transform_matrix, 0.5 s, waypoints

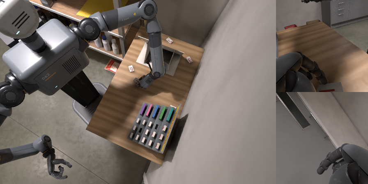R 420 -368 116, 87 44 -21, 47 -87 14, 23, tips 16 19 123, 26 74 125, 6 44 75, -13 40 67. L 316 319 36, -50 -5 -87, -23 97 8, 14, tips 17 -25 123, 25 -67 124, 6 -44 67, -13 -40 59. Base. Camera 614 0 1145, -21 22 -95, 72 69 0
right matrix: 0.123 0.474 0.872 0.420 0.222 -0.869 0.441 -0.368 0.967 0.140 -0.212 0.116; gripper: 0.023; thumb: 0.016 0.019 0.123; index: 0.026 0.074 0.125; middle: 0.006 0.044 0.075; ring: -0.013 0.040 0.067
left matrix: -0.837 -0.230 -0.497 0.316 -0.239 0.970 -0.047 0.319 0.493 0.079 -0.867 0.036; gripper: 0.014; thumb: 0.017 -0.025 0.123; index: 0.025 -0.067 0.124; middle: 0.006 -0.044 0.067; ring: -0.013 -0.040 0.059
base: 0.000 0.000 0.000

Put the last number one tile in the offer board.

right matrix: 0.123 0.474 0.872 0.420 0.222 -0.869 0.441 -0.367 0.967 0.140 -0.212 0.115; gripper: 0.024; index: 0.025 0.074 0.125; middle: 0.006 0.044 0.074; ring: -0.013 0.040 0.066
left matrix: -0.886 -0.232 -0.403 0.340 -0.262 0.965 0.020 0.299 0.384 0.123 -0.915 0.060; gripper: 0.000; thumb: 0.019 -0.032 0.122; index: 0.025 -0.061 0.123; middle: 0.006 -0.045 0.064; ring: -0.013 -0.041 0.057
